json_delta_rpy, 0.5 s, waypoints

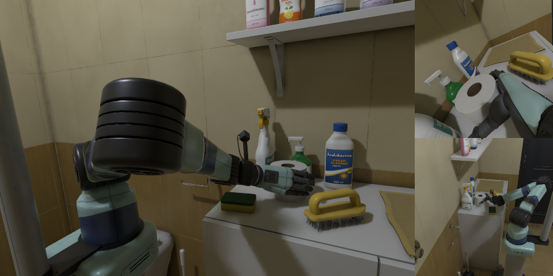R 378 -376 862, 90 0 -43, 0 -100 0, 96, tips 16 -30 113, 21 126 110, 4 124 114, -12 122 111, -28 116 93. Camera -369 -526 1148, 85 48 -20, 48 -88 -6

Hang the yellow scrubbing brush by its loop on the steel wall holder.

{"arm": {"position": {"x": -20.5, "y": 0.1, "z": 17.1}, "thumb": {"thumb_x": -0.4, "thumb_y": 13.0, "thumb_z": 7.2}, "index": {"index_x": -0.1, "index_y": -15.8, "index_z": 10.8}, "middle": {"middle_x": 0.0, "middle_y": -12.2, "middle_z": 8.1}, "ring": {"ring_x": -0.1, "ring_y": -9.9, "ring_z": 7.2}, "little": {"little_x": -0.5, "little_y": -10.5, "little_z": 8.6}}}
